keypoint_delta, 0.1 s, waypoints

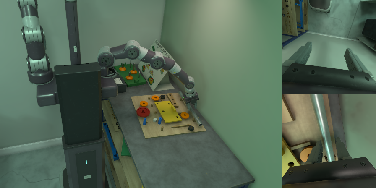R 442 1019 1311, 29 96 6, 93 -29 23, 39. L -634 715 1458, 0 100 0, -95 0 -33, 94. Base. Camera 1082, 5 58 81, 100 -8 0

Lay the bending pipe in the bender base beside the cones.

R499520501501500502501499502 L500500501
